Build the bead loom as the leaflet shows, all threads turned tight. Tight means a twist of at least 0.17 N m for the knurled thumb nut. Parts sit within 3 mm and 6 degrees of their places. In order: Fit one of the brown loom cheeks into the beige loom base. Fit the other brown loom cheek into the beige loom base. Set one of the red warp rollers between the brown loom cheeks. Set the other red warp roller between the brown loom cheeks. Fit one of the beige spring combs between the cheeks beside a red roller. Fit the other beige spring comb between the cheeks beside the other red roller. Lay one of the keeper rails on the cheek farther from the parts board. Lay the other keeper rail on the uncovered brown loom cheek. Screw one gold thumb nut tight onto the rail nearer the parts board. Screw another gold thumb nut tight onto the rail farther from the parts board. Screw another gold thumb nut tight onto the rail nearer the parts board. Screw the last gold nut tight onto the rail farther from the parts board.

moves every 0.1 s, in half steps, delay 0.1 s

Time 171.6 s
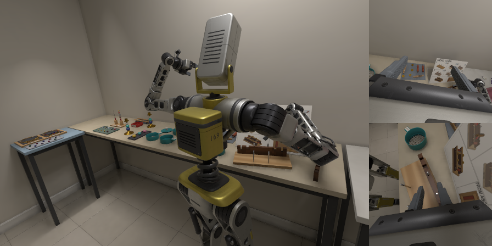C518 R603614500451578539562499578034e621597412 L514518559572543555566482427110e440557542

R558480457500552500500
R560488455500552500500e498504428
R562494456500552502500
R565498454500554502500
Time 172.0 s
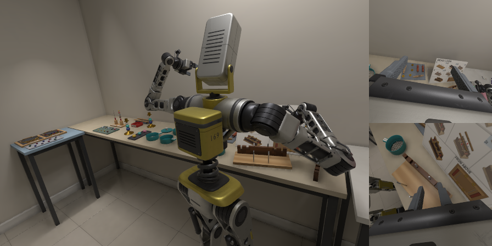C518 R615611492467578553585499553034e621598400 L514518559572543555566482427110e440557542

R565500452500554500500
R563502450500552500500
R563502450500552500500
R563506452500552500500
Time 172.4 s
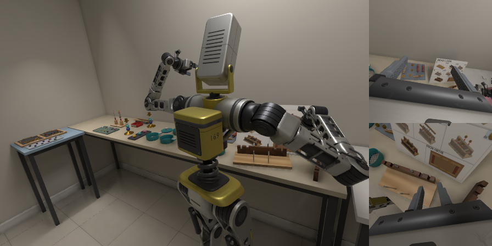C518 R631611480494578563600500510034e619596381 L514518559572543555566482427110e440557542

R561516453500552500500e481500453
R556528454498552500500e475506460
R552540457498554500500
R547550461500554500500
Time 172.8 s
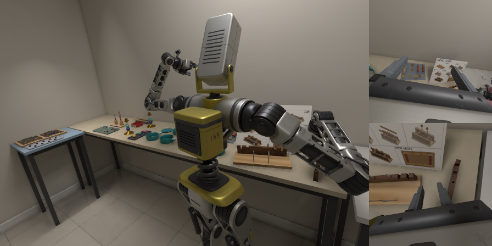C518 R643617470519578560595500470034e614597372 L514518559572543555566482427110e440557542

R544556462500552500500
R539550467500546500500
R530538475500536500500
R518524483500522500500
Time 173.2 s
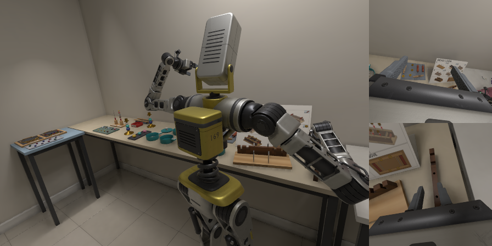C518 R652627463537578550580500440034e609601369 L514518559572543555566482427110e440557542

hold
R502502498500502500500
hold
hold
R507514514
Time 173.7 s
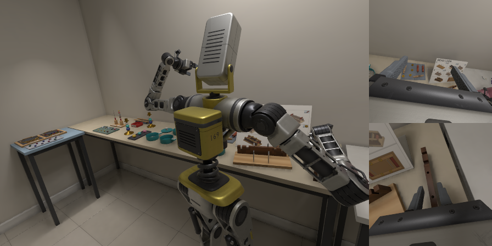C518 R653628462539578549578500437034e608602369 L514518559572543555566482427110e440557542

R517530528498498500500
R519542528
R514548519
R505542507
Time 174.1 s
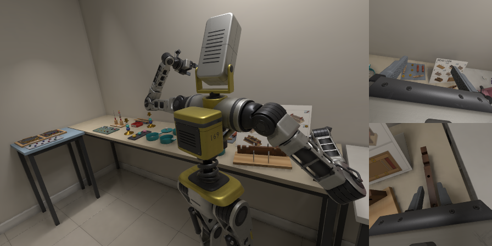C518 R656637468539578548578500438034e608605375 L514518559572543555566482427110e440557542

R500528502
R498514500
R500506500
hold
